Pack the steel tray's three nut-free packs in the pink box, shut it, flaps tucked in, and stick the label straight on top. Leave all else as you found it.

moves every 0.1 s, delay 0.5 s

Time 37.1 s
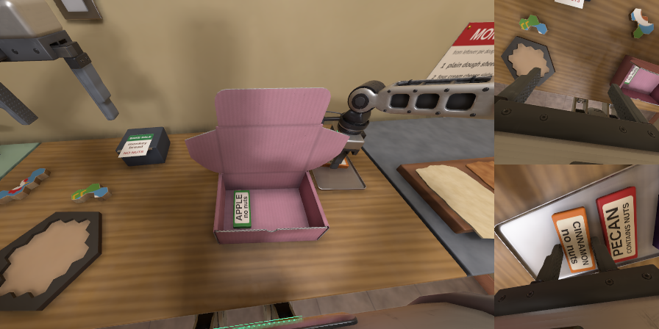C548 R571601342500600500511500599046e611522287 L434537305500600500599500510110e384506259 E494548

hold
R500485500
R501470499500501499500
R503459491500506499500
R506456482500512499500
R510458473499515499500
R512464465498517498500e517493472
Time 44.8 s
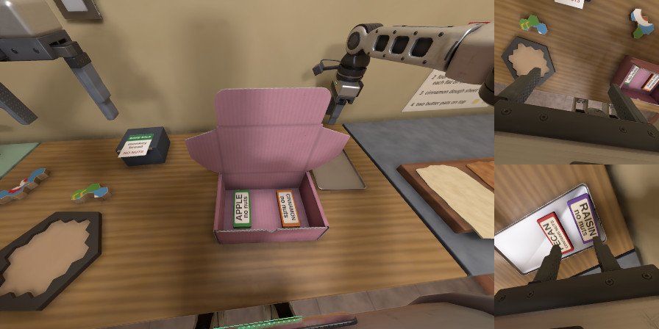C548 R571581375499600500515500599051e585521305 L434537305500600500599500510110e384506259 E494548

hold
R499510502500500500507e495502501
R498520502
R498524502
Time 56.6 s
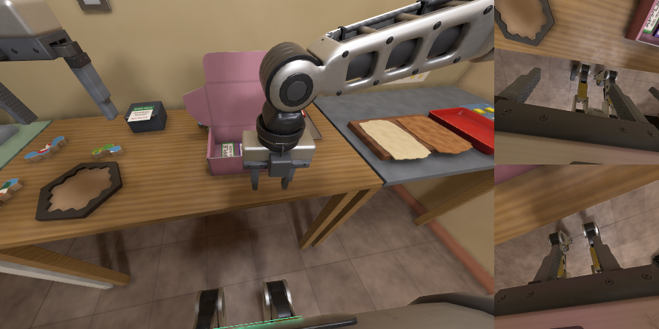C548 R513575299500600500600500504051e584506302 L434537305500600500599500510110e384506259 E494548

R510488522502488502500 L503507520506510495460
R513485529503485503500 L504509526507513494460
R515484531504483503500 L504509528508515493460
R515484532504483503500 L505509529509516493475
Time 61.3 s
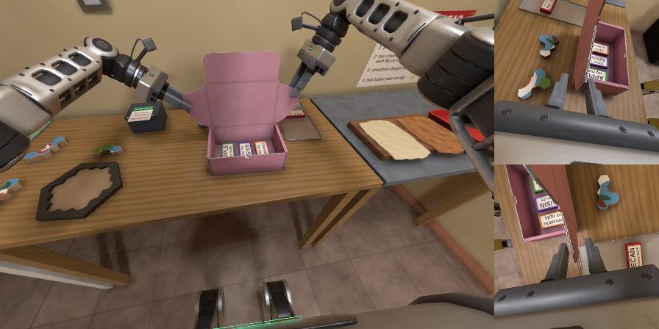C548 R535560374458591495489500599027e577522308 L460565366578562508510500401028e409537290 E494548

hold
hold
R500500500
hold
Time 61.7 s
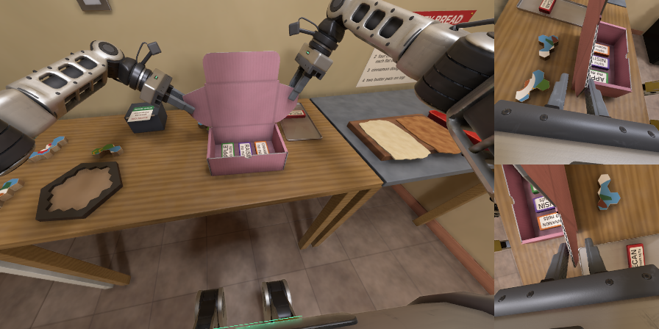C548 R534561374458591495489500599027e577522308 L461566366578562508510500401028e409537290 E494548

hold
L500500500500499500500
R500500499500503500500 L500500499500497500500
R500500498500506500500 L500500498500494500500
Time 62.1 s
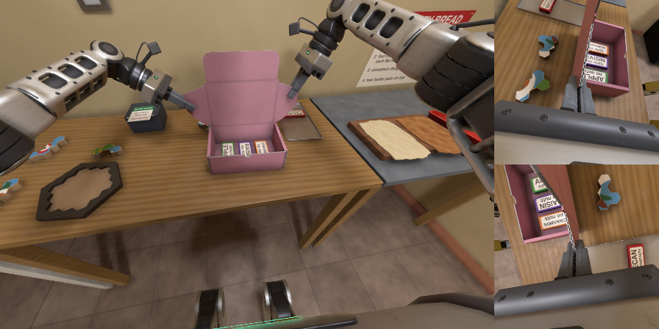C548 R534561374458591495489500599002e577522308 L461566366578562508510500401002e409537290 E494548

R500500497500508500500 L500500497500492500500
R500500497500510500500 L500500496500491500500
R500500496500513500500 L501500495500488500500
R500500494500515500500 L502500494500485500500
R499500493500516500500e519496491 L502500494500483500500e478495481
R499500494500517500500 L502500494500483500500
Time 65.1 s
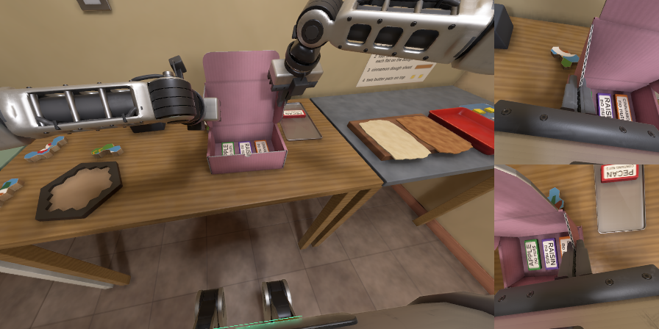C548 R526561362493589545599500516002e591513301 L473566356496559581600500505002e407531290 E494548

R501509490515501502500 L501509493515498501500
R501509490515501502500 L501510493515499501500e506514501
R501510491514500502500 L501510494514500502500e506512501
R501509493513500501500 L500509494513500502500e506511501
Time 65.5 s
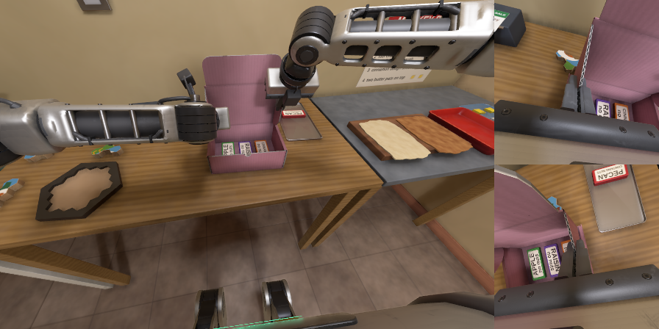C548 R525563359496582558600501505002e594513299 L474568353486546588599499516002e411536292 E494548

R501508494511500501500 L500508496510500501500
R500506496508500501500 L500506497508500501500
R500503498504500501500
hold
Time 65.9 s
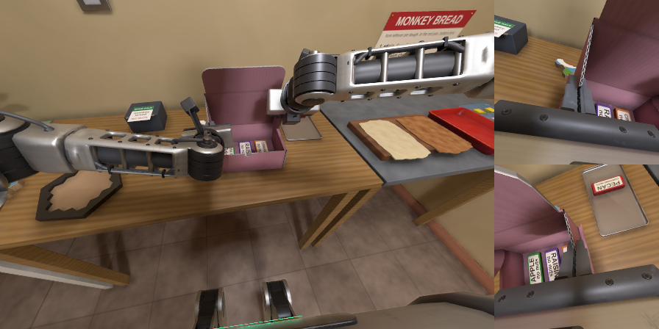C548 R525567355495566575600503504002e598518298 L475572350484525596599497517002e414542292 E494548

L500501500
hold
R500500500500500500540
R500500500500500500540
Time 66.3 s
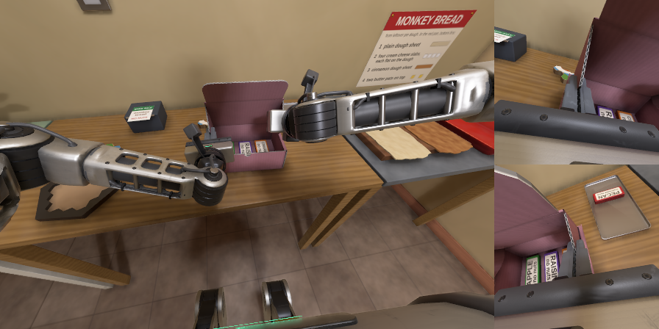C548 R525570352494554584600504505002e598522298 L475575349485509598599497516002e415545292 E494548

R500500500500500501540
R500500500500500501538
hold
hold
R500499498
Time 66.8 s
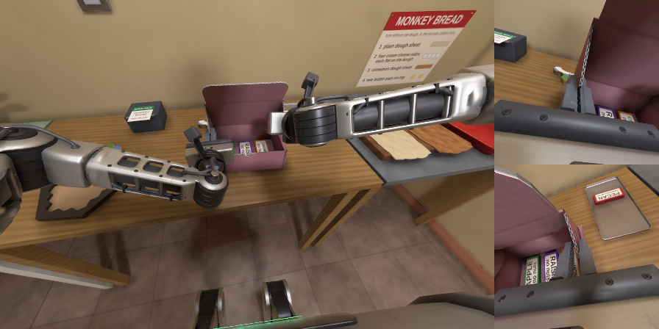C548 R526570352494554584600503505041e598522298 L475575349484509598599497516002e415545292 E494548

R501492488e500493498
R501485478500499499500e505487495
R501483478499493498500
R500483484498487498500
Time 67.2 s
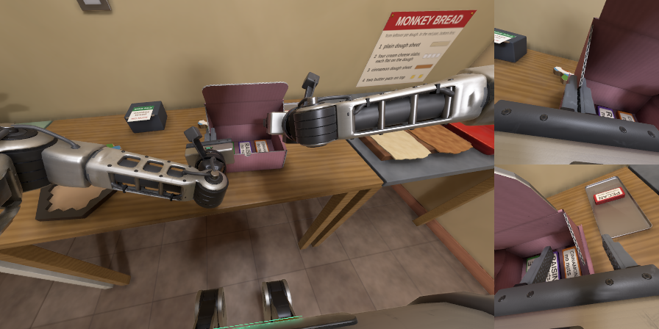C548 R526570352493554584600504505079e598522298 L475575349484509598599497516002e415545292 E494548

R500481490498483498500
R500478494498481497500
R501475498498481497500
R501473500498481498500
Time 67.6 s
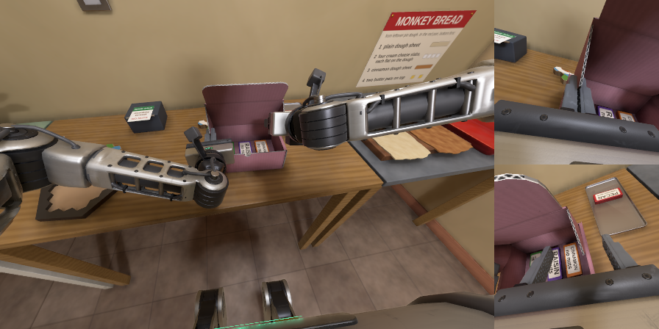C548 R526565345490554583599503510079e601518295 L475575349484509598599497516002e415545292 E494548

R501472501498481498500
R500472503498481498500
R499473505498481498500e504491489
R497475506498481497500
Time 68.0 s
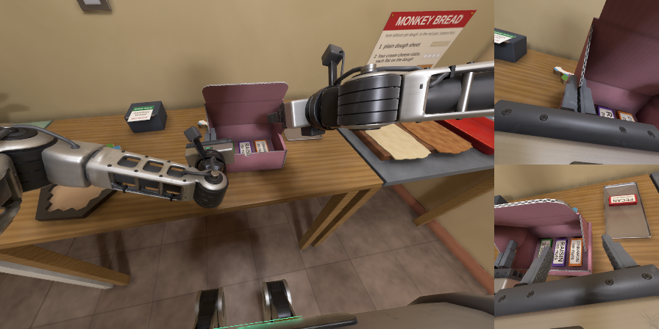C548 R526555342471558576593500536079e612515284 L475575349484509598599497516002e415545292 E494548

R495477508498481497500
R492480511498481498500
R491485514498481498500
R490488516498481498500
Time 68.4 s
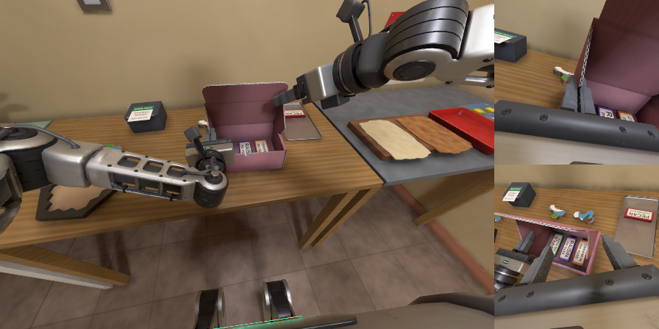C548 R526543343452561563579499561079e617512276 L475575349484509598599497516002e415545292 E494548

R488491517499481498500
R488495519499481498500
R488499520499481498500
R488502520499481498500
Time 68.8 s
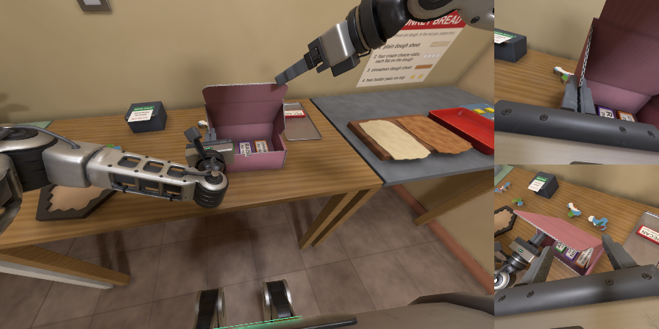C548 R523534348438564546559499581079e614510280 L475575349484509598599497516002e415545292 E494548

R489505519500481498500
R490507517500481498500e467502523
R490508512500481498500
R489509506500482498500
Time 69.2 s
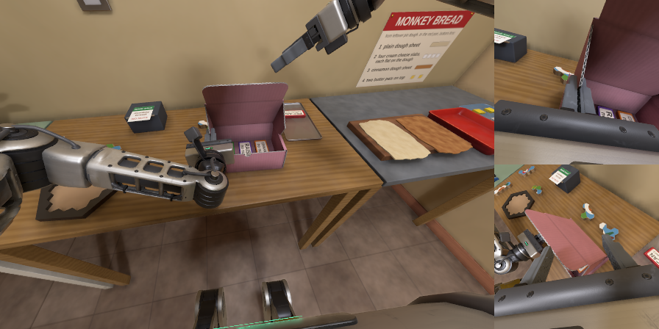C548 R518531356430567525533500594079e604511291 L475575349484509598599497516002e415545292 E494548

R488514498500487498500
R487516492500492499500
R493515488
R499512486
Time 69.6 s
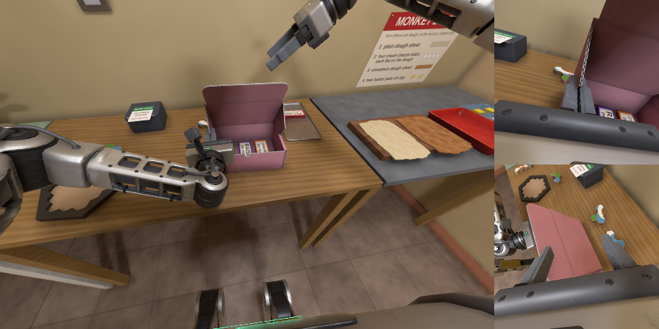C548 R513534363428569503503500600079e590513302 L475575349484509598599497516002e415545292 E494548

R502512486
R501514488
R501517491497500499500
R501520493495499498500
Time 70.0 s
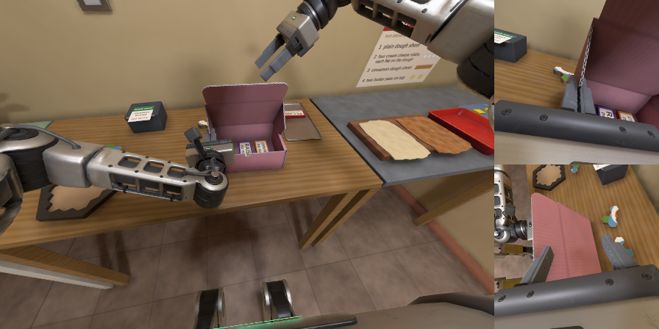C548 R509540360429570492489500599079e585516304 L475575349484509598599497516002e416545292 E494548

R501521494495499498500e501505500
R501520495495500499500e501504500
R501518496494501499500
R501516496494500498500
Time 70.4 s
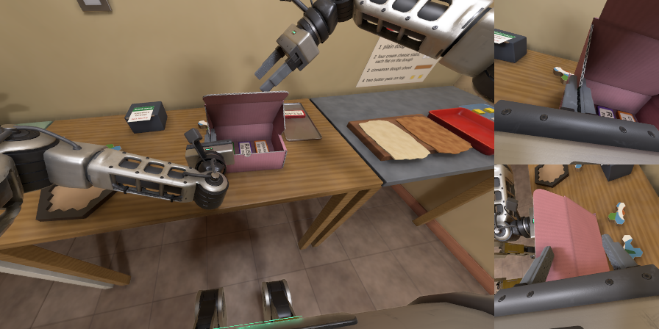C548 R509545354429570491490502599079e591519303 L475575349484508598599497516002e416546292 E494548

R501516498494500498500
R500516501494500499500
R500515504494500499500
R500514505494500498500
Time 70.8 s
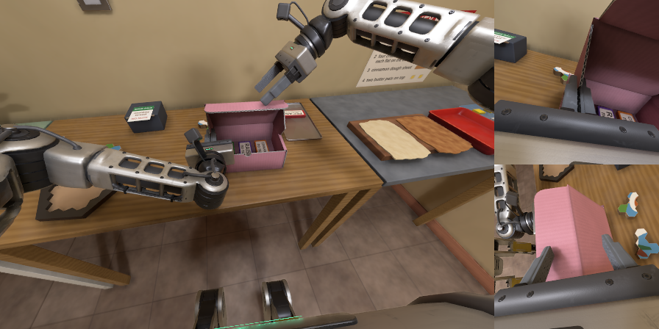C548 R509551352430569484490512599079e591520303 L475575349484508598599497516002e416546292 E494548

R500513506494500498500
R500513506494500499500
R500512507494500499500 L500501500500500499500
R499511507494501499500
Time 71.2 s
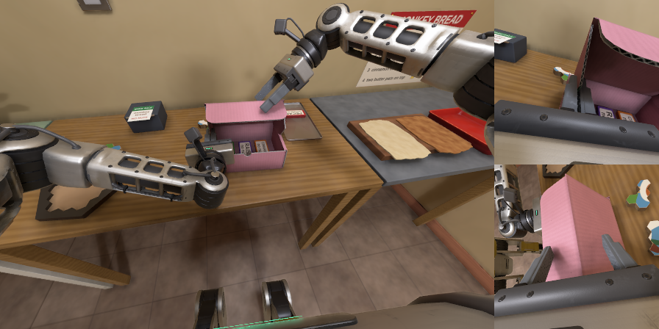C548 R509557351431568477489522597079e588523305 L475575349484509598599497516002e415545292 E494548

R500511507495501499500
R501511506495500498500 L501500500
R502511506495500498500
R504511505495501499500
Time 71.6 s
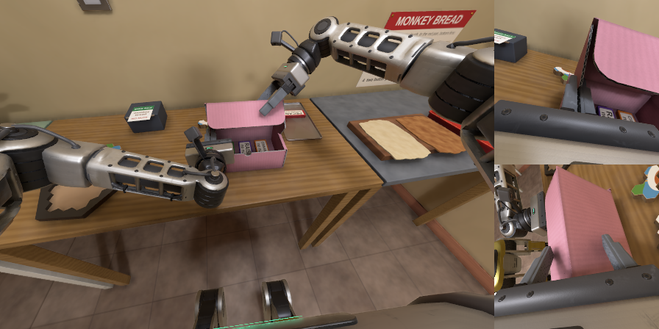C548 R509561353432567470489532594079e582526307 L475575349484509598599497516002e415545292 E494548

R504511503
hold
hold
hold
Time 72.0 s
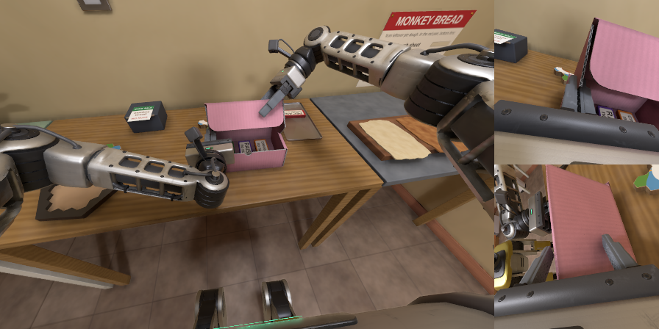C548 R509564356432564464489540591079e576528309 L475575349484509598599497517002e416545292 E494548

R503506502499498498500
R503506504499496498500
hold
hold
hold
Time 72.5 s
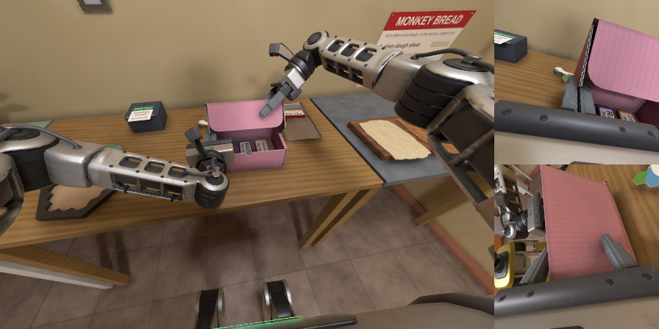C548 R510565356432563464490541591079e575530310 L475575349484509598599497516002e416546292 E494548

L500500500500500499520
hold
hold
L500501500
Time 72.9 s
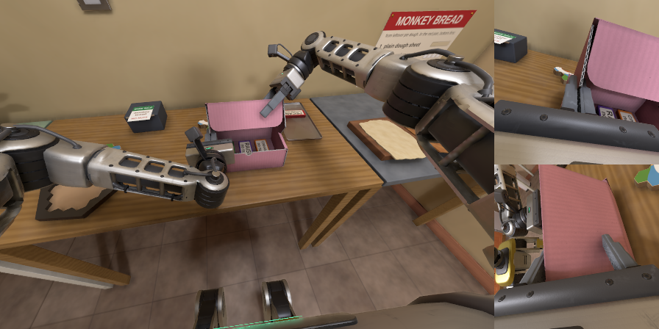C548 R510566357433563461487542590079e570530311 L475575349484509598599497516002e416545292 E494548

L501500493
L504499479
L505496466499502501500e500500500
L503493457498506502500e495496498
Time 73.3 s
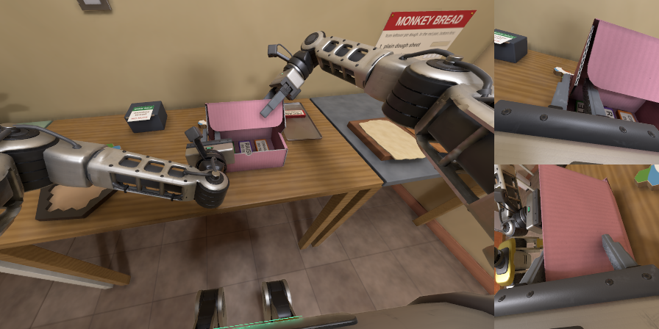C548 R510566357434563461487542590079e570530311 L475575349484509598599497516022e416545292 E494548

R502504500502500499500 L495491461498510506500e484489494
R502506498506500500500 L484492476498512510500e471479488
R502508496509500500500 L477494492498511514500
R502509495510500501500 L474498504498510516500
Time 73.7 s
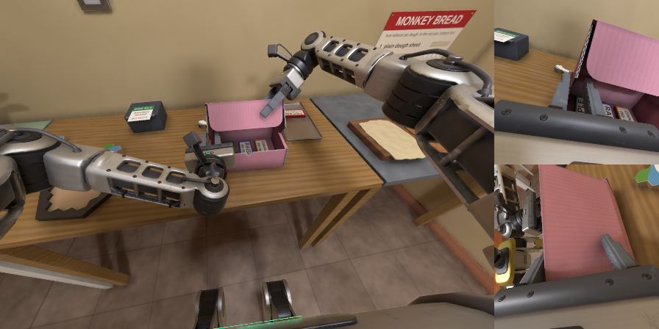C548 R510566357434563460487542590079e570530311 L476574340486510598599497515022e416546292 E494548

R502509495511500501500 L473502512498510516500e460482469
R502509495511500501500 L473504516499509516500e462492465
R502510495511500501500 L472505518499508517500e466498463
R502510496511500501500 L472506519500508518500e472498465
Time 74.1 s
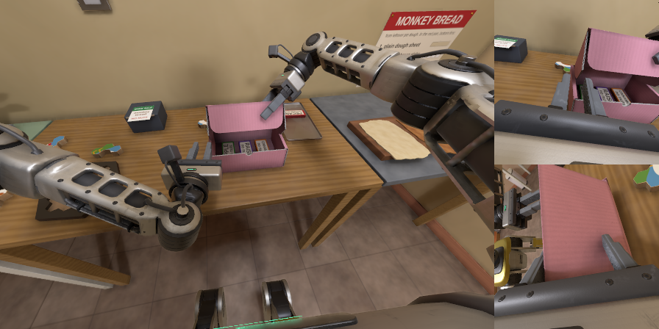C548 R510567356433566465487535593079e576530309 L470570329500512599599511499022e404538287 E494548

R502510496510500501500 L471506520500507518500e478497469
R502511497510500501500 L469507522500506518500e483497473
R502512497511500500500 L467506523501505518500
R502512497511500500500 L465505522502504518500e490498480
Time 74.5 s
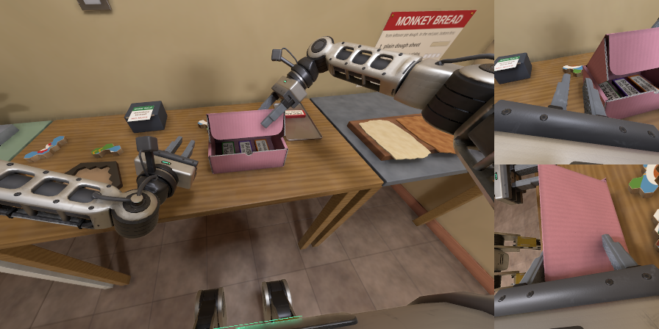C548 R511570354431569477486519597079e587530305 L459572335510516598592535485022e388533273 E494548

R502512497510500501500 L464506522503503518500e491502482
R502512498510500501500 L462506521503502518500e495501488
R502511499510500500500 L460506521503502518500e497498492
R502511499509500500500 L459506520504502518500
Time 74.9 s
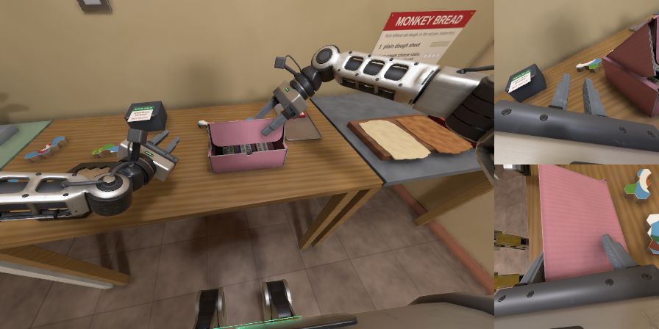C548 R511574352430570488486502599079e594532302 L445575344515518597577559477022e380532261 E494548

R500506497506500500500 L460507518504501518500
R499497493 L462507517503501518500
R499491487500500499500 L464506517502502518500e499506496
R500490482 L467506516502503519500e500506499
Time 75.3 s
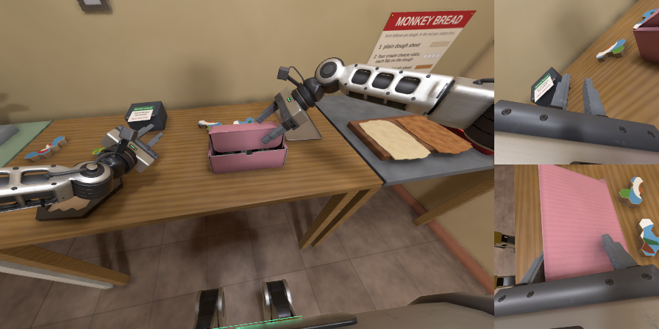C548 R511577351428569500486486598079e600533298 L428577354514517598557579478022e377532255 E494548

R502491481 L473507514502503519500e502501505
R503492483 L480505514501502518500e504501510
R502497487 L488504517501502516500e505501511
R501504492 L495505520501502512500e508503517
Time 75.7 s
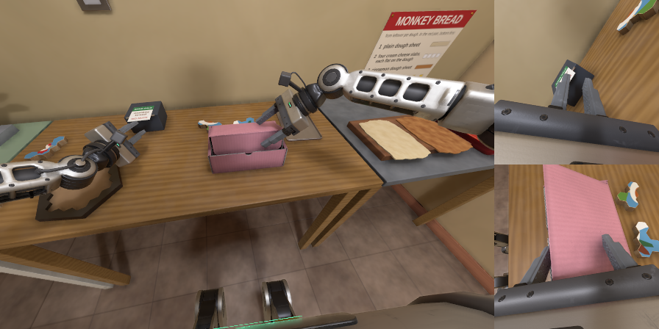C548 R511576347428569504486480597079e603533295 L411580362512516598532593481022e376533253 E494548

R501511495 L500504517500501507500e508503517
R501516495 Le504499508
R501517496
R501518496 L500500500
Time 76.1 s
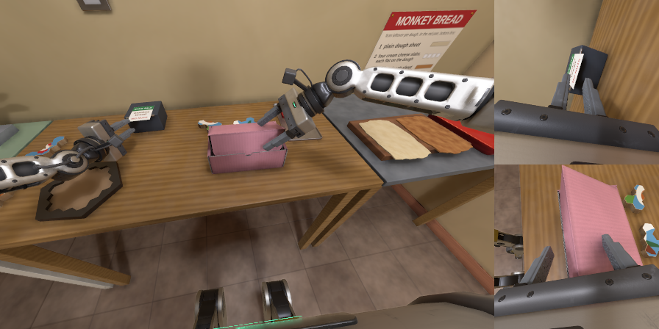C548 R512573340428569504486480597079e607531292 L402582368512517598504598482022e378534256 E494548

R501516497
R500514499
R500511499
R500509499
